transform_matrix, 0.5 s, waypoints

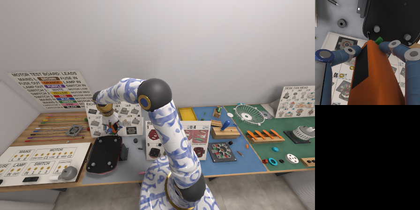R 445 295 1031, 0 3 -100, 45 89 2, 37, tips 0 -21 145, 27 15 145, -26 11 145. Base. Head -15 45. Camera 19 130 1612, 68 -18 -71, -26 -97 0
matrix: -0.893 0.450 -0.004 0.445 0.450 0.893 0.029 0.295 0.016 0.024 -1.000 1.031; gripper: 0.037; thumb: 0.000 -0.021 0.145; index: 0.027 0.015 0.145; middle: -0.026 0.011 0.145
base: 0.000 0.000 0.000
head: -0.263 0.787

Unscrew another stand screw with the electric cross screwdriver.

matrix: -0.893 0.450 -0.003 0.446 0.450 0.893 0.030 0.294 0.016 0.025 -1.000 1.020; gripper: 0.022; thumb: 0.000 -0.006 0.138; index: 0.003 0.002 0.135; middle: -0.004 0.002 0.135
head: -0.260 0.786
